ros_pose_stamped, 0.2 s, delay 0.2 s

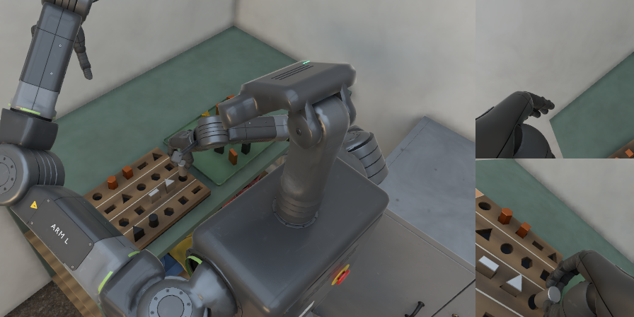R 442 -126 90, 0 0 -100, 100 7 0, 16, tips 15 31 124, 24 61 125, 6 62 125, -10 43 56, -22 42 51. L 565 50 454, 0 0 -100, -100 0 0, 96, tips 15 12 123, 21 -106 124, 4 -106 125, -13 -107 122, -28 -104 102. Base. Camera -172 323 992, 44 -49 -75, -69 -72 7
right_pose: {position: {x: 0.4421, y: -0.1261, z: 0.0903}, orientation: {x: 0.681, y: 0.732, z: -0.001, w: 0.001}}
right_gripper: {position: 0.0159}
right_thumb: {thumb_x: 0.0149, thumb_y: 0.0308, thumb_z: 0.1236}
right_index: {index_x: 0.0238, index_y: 0.0609, index_z: 0.1252}
right_middle: {middle_x: 0.0056, middle_y: 0.0625, middle_z: 0.1252}
right_ring: {ring_x: -0.0101, ring_y: 0.0431, ring_z: 0.0558}
right_little: {little_x: -0.0218, little_y: 0.0419, little_z: 0.0511}
left_pose: {position: {x: 0.5653, y: 0.0499, z: 0.4542}, orientation: {x: 0.707, y: -0.707, z: 0.000, w: 0.000}}
left_gripper: {position: 0.0960}
left_thumb: {thumb_x: 0.0151, thumb_y: 0.0120, thumb_z: 0.1231}
left_index: {index_x: 0.0211, index_y: -0.1057, index_z: 0.1242}
left_middle: {middle_x: 0.0040, middle_y: -0.1062, middle_z: 0.1253}
left_ring: {ring_x: -0.0125, ring_y: -0.1069, ring_z: 0.1215}
left_little: {little_x: -0.0281, little_y: -0.1044, little_z: 0.1022}
base: {forward: 0.0000, left: 0.0000, turn_left: 0.000}

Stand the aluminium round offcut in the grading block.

right_pose: {position: {x: 0.4423, y: -0.1260, z: 0.0635}, orientation: {x: 0.681, y: 0.732, z: 0.000, w: 0.001}}
right_gripper: {position: 0.0007}
right_thumb: {thumb_x: 0.0149, thumb_y: 0.0428, thumb_z: 0.1207}
right_index: {index_x: 0.0223, index_y: 0.0545, index_z: 0.1231}
right_middle: {middle_x: 0.0058, middle_y: 0.0539, middle_z: 0.1218}
right_ring: {ring_x: -0.0101, ring_y: 0.0427, ring_z: 0.0559}
right_little: {little_x: -0.0211, little_y: 0.0410, little_z: 0.0517}
left_pose: {position: {x: 0.5653, y: 0.0501, z: 0.4542}, orientation: {x: 0.707, y: -0.707, z: 0.000, w: 0.000}}
base: {forward: -0.0001, left: 0.0000, turn_left: 0.000}
